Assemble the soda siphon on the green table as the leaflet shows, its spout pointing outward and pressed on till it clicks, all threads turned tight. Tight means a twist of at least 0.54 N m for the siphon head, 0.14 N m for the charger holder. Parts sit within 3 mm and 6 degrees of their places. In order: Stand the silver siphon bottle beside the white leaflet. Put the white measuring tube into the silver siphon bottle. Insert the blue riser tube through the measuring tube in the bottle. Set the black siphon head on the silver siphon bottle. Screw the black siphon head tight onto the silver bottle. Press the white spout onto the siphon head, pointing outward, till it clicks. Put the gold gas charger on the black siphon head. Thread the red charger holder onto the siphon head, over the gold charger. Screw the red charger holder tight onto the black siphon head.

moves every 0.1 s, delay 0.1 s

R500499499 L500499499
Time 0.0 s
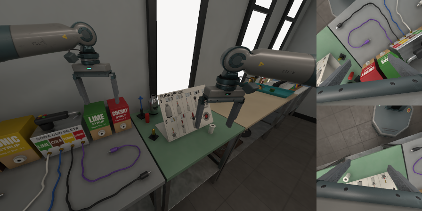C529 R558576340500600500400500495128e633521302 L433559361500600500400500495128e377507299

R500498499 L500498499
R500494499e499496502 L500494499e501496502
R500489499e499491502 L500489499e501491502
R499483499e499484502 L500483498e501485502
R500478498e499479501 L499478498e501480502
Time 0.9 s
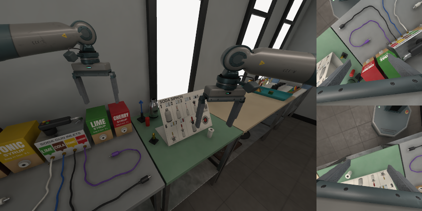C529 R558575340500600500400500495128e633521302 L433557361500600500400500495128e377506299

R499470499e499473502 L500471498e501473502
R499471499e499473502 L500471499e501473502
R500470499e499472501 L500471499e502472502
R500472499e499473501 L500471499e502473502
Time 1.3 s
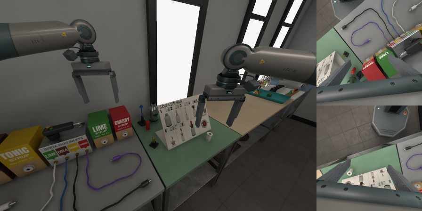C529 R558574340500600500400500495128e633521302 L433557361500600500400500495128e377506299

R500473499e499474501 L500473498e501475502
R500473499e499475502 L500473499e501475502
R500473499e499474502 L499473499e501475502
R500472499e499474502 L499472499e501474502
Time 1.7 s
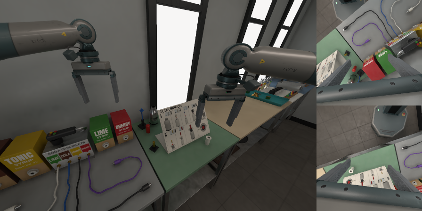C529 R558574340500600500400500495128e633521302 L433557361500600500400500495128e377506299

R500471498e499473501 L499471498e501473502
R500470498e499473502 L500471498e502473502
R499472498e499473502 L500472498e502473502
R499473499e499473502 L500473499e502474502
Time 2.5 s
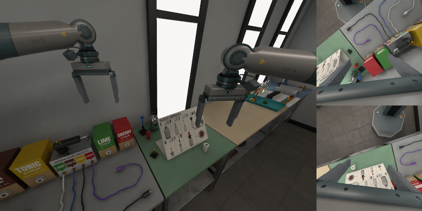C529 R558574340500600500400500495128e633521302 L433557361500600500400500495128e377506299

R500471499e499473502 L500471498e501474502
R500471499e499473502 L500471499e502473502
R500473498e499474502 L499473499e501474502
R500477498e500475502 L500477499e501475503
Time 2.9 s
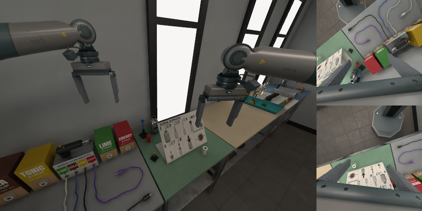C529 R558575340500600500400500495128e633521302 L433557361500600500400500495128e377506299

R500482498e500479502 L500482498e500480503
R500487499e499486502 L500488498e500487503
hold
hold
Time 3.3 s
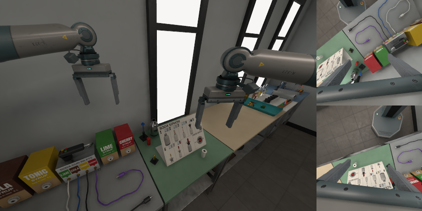C529 R558576340500600500400500495128e633521302 L433559361500600500400500495128e376507299

hold
L500498499
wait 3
B500497503
B500491510
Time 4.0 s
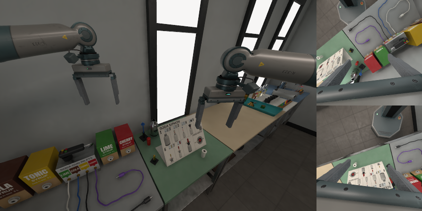C529 R558576340500600500400500495128e633521302 L433559361500600500400500495128e377507299

B500483519
B500474528
B500466537
B500459545
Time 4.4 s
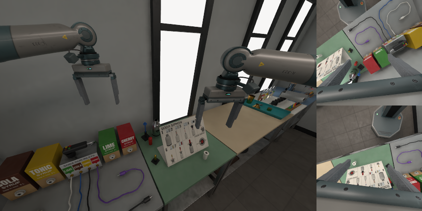C529 R558576340500600500400500495128e635521304 L433559361500600500400500495128e379507297

B501453552
B501447559
B502442565
B502438569
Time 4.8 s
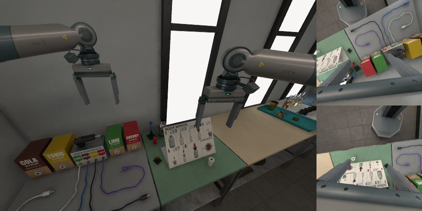C529 R558576340500600500400500495128e634521306 L433559361500600500400500495128e378507296

B503434573
B503431576
B503430578
B503430578
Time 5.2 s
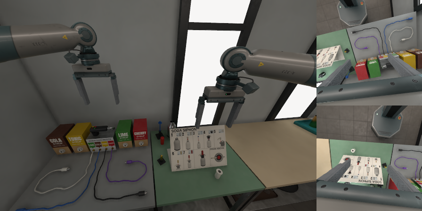C529 R558576340500600500400500495128e634521307 L433559361500600500400500495128e378507296

B503430578
B503431577
B503434574
L499499499 B502438569
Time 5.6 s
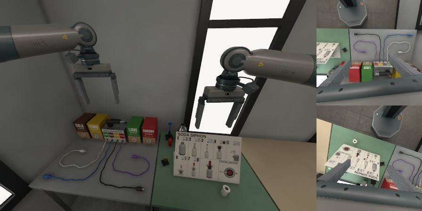C529 R558576340500600500400500495128e634521306 L433559362500600500400500495128e378507296

B502442565
B501447559
B501453553
B500460545
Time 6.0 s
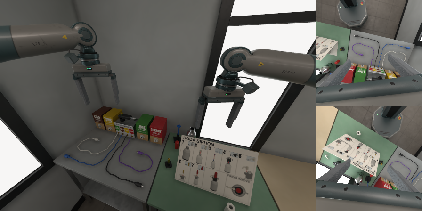C529 R558576340500600500400500495128e633521305 L433559361500600500400500495128e377507297

B500467537
B500474528
B500482520
B500491511
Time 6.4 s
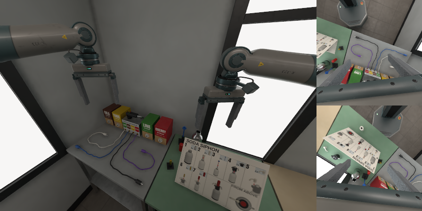C529 R558576340500600500400500495128e633521303 L433559361500600500400500495128e376507298

hold
hold
hold
hold
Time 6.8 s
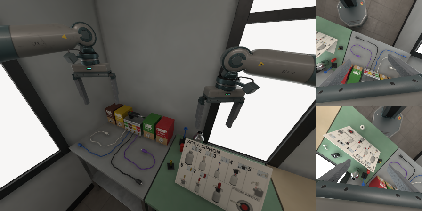C529 R558576340500600500400500495128e633521302 L433559361500600500400500495128e377507299

hold
hold
hold
hold
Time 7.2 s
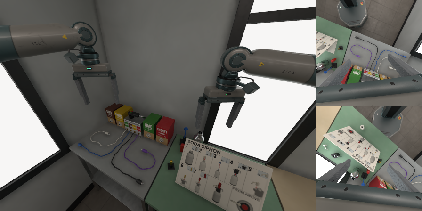C529 R558576340500600500400500495128e633521302 L433559361500600500400500495128e376507299

hold
R502506506500500500460
R506514515500500500460
R511527530500500500460
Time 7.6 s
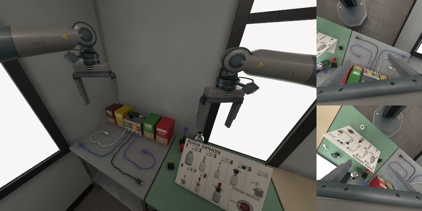C529 R559578342500600500400500495089e633523303 L433559361500600500400500495128e377507299

R515538542500500500481
R518546551e496526516
R520550555e494526517
R521552557e491527519
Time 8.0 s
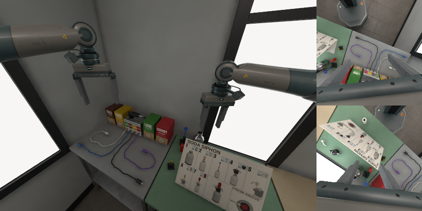C529 R564592358500600498400499495070e632531307 L433559361500600500400500495128e377507299

R521552557e488528521
R521552557e485527522
R521552557
R520552557
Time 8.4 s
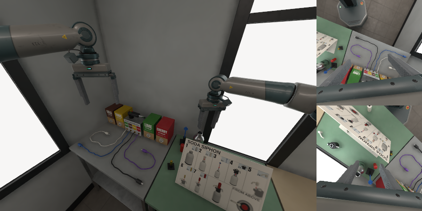C529 R571609377499600498400499495070e628540314 L433559361500600500400500495128e376507299

R521552558
R520553557
R520553556
R518555553
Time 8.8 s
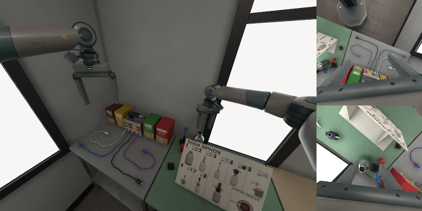C529 R578627396499600498400499495070e619550322 L433559361500600500400500495128e376507298

R517554547
R512547534
R507537520
R503523509502500499500
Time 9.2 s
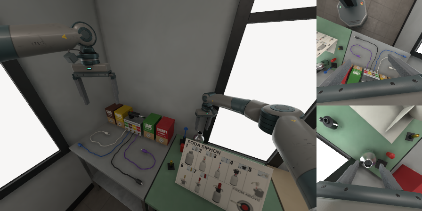C529 R582643408499600498400499495070e610559328 L433559361500600500400500495128e377507298

hold
hold
hold
hold
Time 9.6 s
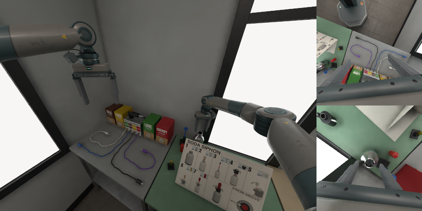C529 R583647410500600499400500495070e608563330 L433559361500600500400500495128e376507298

hold
hold
R499498498
R499497497
hold
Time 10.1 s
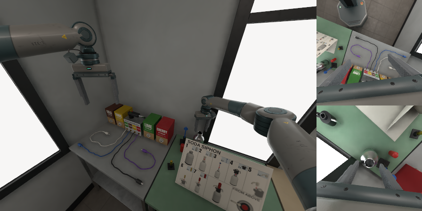C529 R582647410500600500400500495070e608562330 L433559361500600500400500495128e377507298

hold
hold
R499508498
R499517497
R499524497
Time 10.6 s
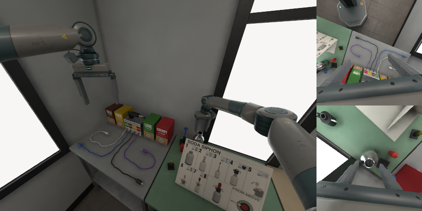C529 R582648410500600500400500495070e608563330 L433559361500600500400500495128e377507298

R500523497
R500515498
hold
hold
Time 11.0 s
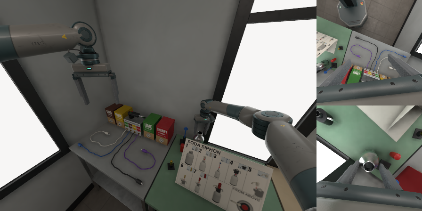C529 R582655409500600500400500495070e607567330 L433559361500600500400500495128e376507298

hold
hold
R500499498500500500460
R500499499500500500460
R500499499500500500460
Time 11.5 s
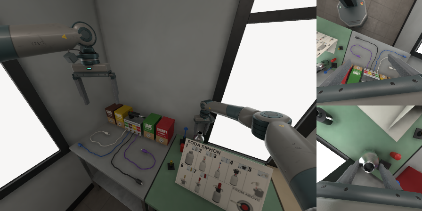C529 R582655409500600500400500495046e607567330 L433559361500600500400500495128e377507298

R499499499501500500462
hold
hold
R500493499500500500500
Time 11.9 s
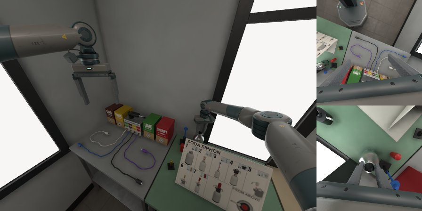C529 R582655409500600500400500495038e607567330 L433559361500600500400500495128e376507298

R500483499
R500464499e499480502
R499441499
R499423498
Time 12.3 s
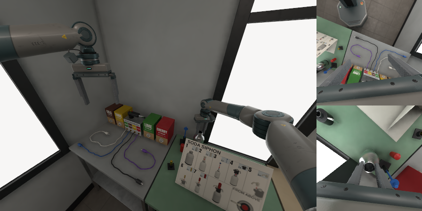C529 R582650409500600499400500495038e608561329 L433559361500600500400500495128e376507298

R499415497
R500413498
R499414498
R497414497
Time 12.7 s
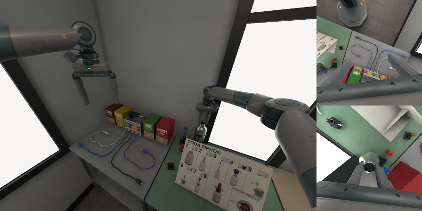C529 R582623409500600500400500495038e610548328 L433559361500600500400500495128e376507298

R494415493
R486418485e492459496
R476423475e496460492
R465433465e500464489
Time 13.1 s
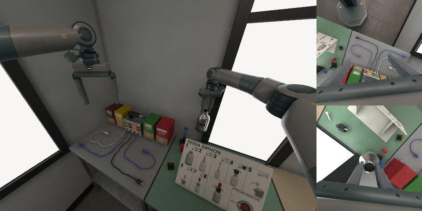C529 R580596407500600500400500495038e609534325 L433559361500600500400500495128e376507298

R457444456e503470488
R450456450e503474489
R446467445e502479491
R442475443e500483493
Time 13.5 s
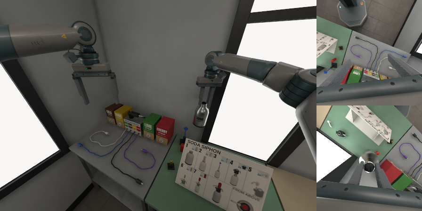C529 R566578393500600500400500495038e611524321 L433559361500600500400500495128e376507298

R441482441e496484496
R440488440e492485498
R440493439e488486501
R439497439e483487504
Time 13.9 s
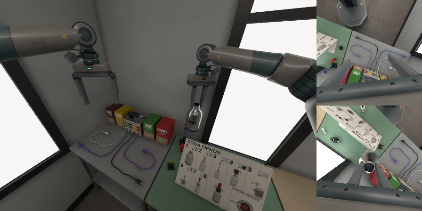C529 R549574377500600500400501495038e611520319 L433559361500600500400500495128e377507298

R439502439e479488506
R440509440e475490509
R441517442e471494512
R445528446e469499515
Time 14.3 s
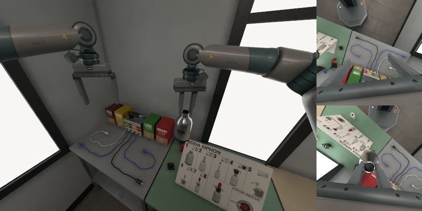C529 R527575355500600500400501495038e604514321 L433559361500600500400500495128e377507298

R451542450e469507518
R461555459e472517520
R472567470e476528522
R483575481e482537522
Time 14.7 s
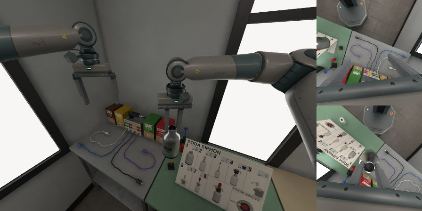C529 R513587341500600501400501495038e597516325 L433559361500600500400500495128e377507299

R492580490e487544521
R498582495e491548519
R500582496e492549517
R500581497e491550515
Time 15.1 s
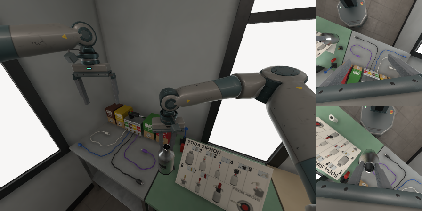C529 R509616337500600500400500495038e591532333 L433559361500600500400500495128e377507298

R500579497e491551513
R500570498e490549511
R501555498e493539507
R501536498e495526504
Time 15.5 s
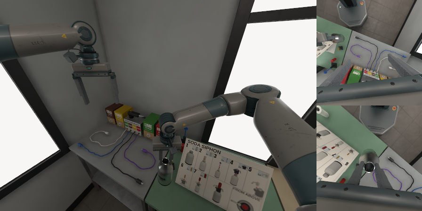C529 R509642336500600500400500495038e589548337 L433559361500600500400500495128e377507298

R501518498e497514502
Re498505501
hold
hold
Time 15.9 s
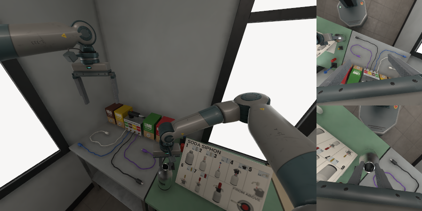C529 R509649336500600500400500495038e588551337 L433559361500600500400500495128e377507298

hold
hold
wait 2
R502497499
hold
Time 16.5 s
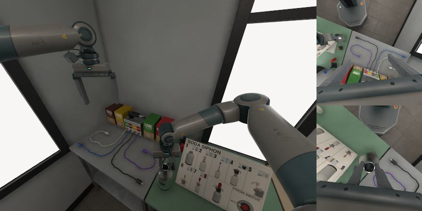C529 R509649336500600500400500495038e588551337 L433559361500600500400500495128e377507298

hold
hold
R501503498
R500509498501500500500
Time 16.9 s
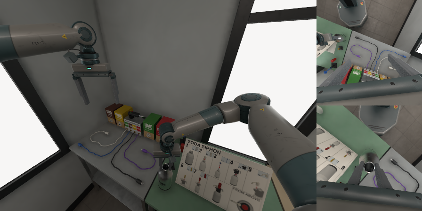C529 R509649336500600500400500495038e588552337 L433559361500600500400500495128e377507298

R500514498
R500513498
R501508499
hold
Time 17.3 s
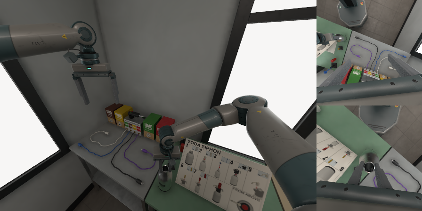C529 R509654336500600501400500495038e588555338 L433559361500600500400500495128e377507298

hold
hold
hold
R500499498500500500522 L505508497500500500484
L510519495499499500500
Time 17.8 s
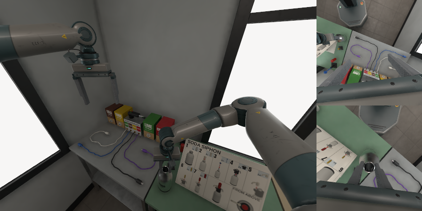C529 R509655336500600500400500495038e588555338 L433559361500600500400500495128e377507298

L517536492497496500500
R501498499 L523550489495493500500e506518517
R501489500 L527560487491489499500e510522522
R503477498 L530564485487484497500e512526525
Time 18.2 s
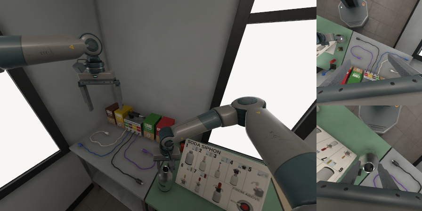C529 R509655336500600500400500495060e588555338 L439571359500600496401500490116e378512303

R514464491500501500500 L532564483483479496500e514531528
R528458483499502500500 L533564482480476494500e513537528
R547470472498505500500 L534564482479474492500e509543526
R560489463496508500500 L535563483479473490500e504548522
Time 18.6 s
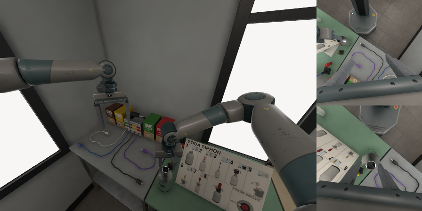C529 R514644333500600500400500496060e597547334 L449593354508597478406500467112e382523311

R568507458495510500500 L536563484480472489500e500552518
R570518457494512500500 L536563485481472487500e495556513
R569523457494512500500 L536562486482472486500e491559508
R568526456494513500500 L535562487483472484500e489561504
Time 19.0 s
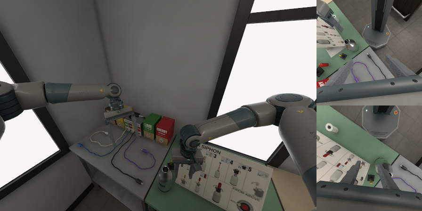C529 R536646321499600495400500508060e619550323 L460615349530587462421500439112e380540316

R567526456494513500500 L536561488484472483500
R567527456494513501500 L536561489486472482500
R567527457494512501500 L537561490488473481500
R566529458494511501500 L537560491490474481500e488573486
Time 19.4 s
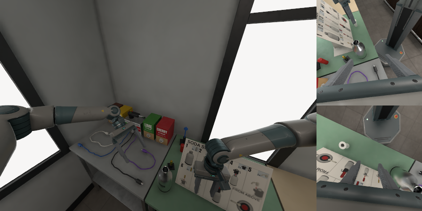C529 R559655307497599489403499523060e642558302 L473636345558571461444499417112e375562315

R564531460496509500500e550522420 L537560492492477482500e493570485
R559534463497507500500 L537559492495480484500e501567487
R544533472e526518445 L538558491497485488500
R528530483e513516468 L538555490498490492500
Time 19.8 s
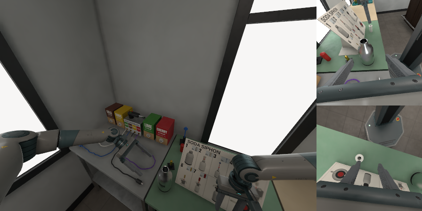C529 R579666294494599484405499533060e657565277 L485656343579555472467499406112e375584311

R513521492 L533545491500494496500
L526533493500497498500
L516519495
hold
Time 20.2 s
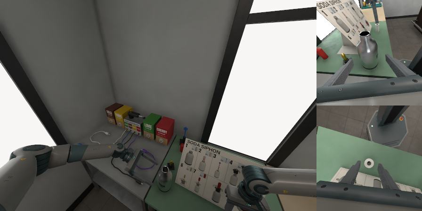C529 R584673291494598484406500533060e658568273 L496671340583550477474499404112e381596311

hold
hold
hold
hold
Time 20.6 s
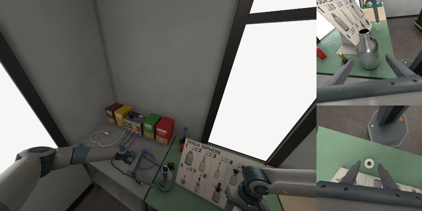C529 R584673291494599484406500533060e658568273 L497673340584550477474500403112e381597311

hold
hold
R497499499 L498498498
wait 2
R499499500
hold
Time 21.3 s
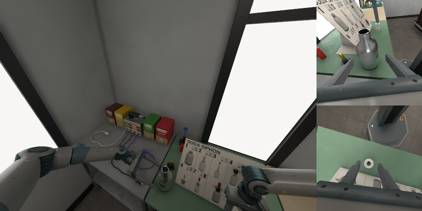C529 R584673292494599484406500533060e658568274 L497672340584550477474500403112e381596311

hold
R500505497 L509504497
R500511496 L520510495
R500515496 L531517492
